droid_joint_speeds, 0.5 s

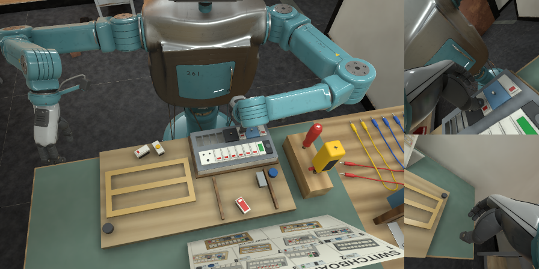R joints 124 86 -83 124 78 -89 51, 455 -400 194, 0 0 -100, 97 -26 0, 44, tips 15 17 124, 21 76 126, 5 76 125. L joints 109 27 -91 108 132 -91 -92, 347 87 91, 2 0 -100, 99 11 2, 49, tips 16 -15 124, 21 -79 125, 4 -79 125. Torso joints 209. Camera 842 -78 854, -51 5 -86, 9 100 0

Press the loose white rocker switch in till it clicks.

[0.00, 0.01, 0.00, 0.01, 0.00, 0.00, -0.01, 0.54, 0.000, 0.000, 0.000, 0.000, 0.000, 0.000, 0.000, 0.000, 0.000, 0.08, -0.15, 0.10, -0.13, 0.11, -0.03, 0.15, 0.43, -0.001, 0.006, 0.001, 0.000, -0.004, 0.000, 0.000, -0.007, 0.000, 0.000]
